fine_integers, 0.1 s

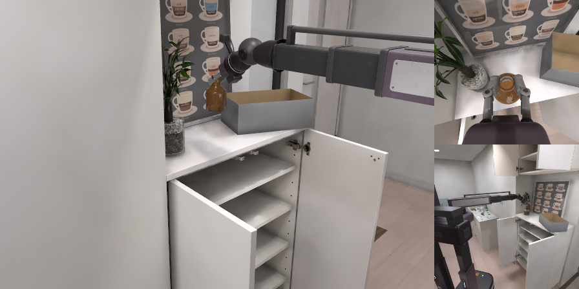R 636 -669 234, 49 -69 -54, -81 -58 0, 27. Camera 634 598 483, 0 -94 -34, -100 0 1
63579,-66901,23394,21589,-11083,11789,2697

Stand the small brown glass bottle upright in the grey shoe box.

62467,-68558,23382,21167,-11578,11559,0
